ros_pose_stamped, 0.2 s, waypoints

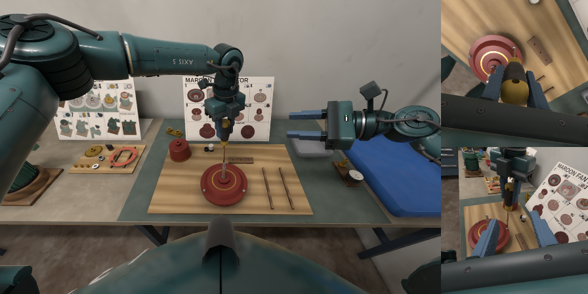R 443 -191 1091, 38 88 -28, 90 -29 32, 50. L 504 -13 1019, 0 0 -100, 58 -81 0, 32. Base. Head 0 45. Camera 111 0 1337, 71 0 -70, 0 -100 0
right_pose: {position: {x: 0.4430, y: -0.1905, z: 1.0907}, orientation: {x: -0.587, y: -0.545, z: -0.548, w: 0.240}}
right_gripper: {position: 0.0497}
left_pose: {position: {x: 0.5043, y: -0.0131, z: 1.0186}, orientation: {x: -0.952, y: -0.307, z: 0.000, w: 0.000}}
left_gripper: {position: 0.0325}
base: {forward: 0.0000, left: 0.0000, turn_left: 0.000}
head: {pan: 0.001, tilt: 0.779}

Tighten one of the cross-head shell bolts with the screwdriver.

right_pose: {position: {x: 0.4435, y: -0.1895, z: 1.0898}, orientation: {x: -0.591, y: -0.543, z: -0.546, w: 0.241}}
left_pose: {position: {x: 0.5037, y: -0.0139, z: 1.0190}, orientation: {x: -0.854, y: -0.520, z: 0.000, w: 0.003}}
left_gripper: {position: 0.0185}
base: {forward: 0.0004, left: -0.0006, turn_left: -0.001}
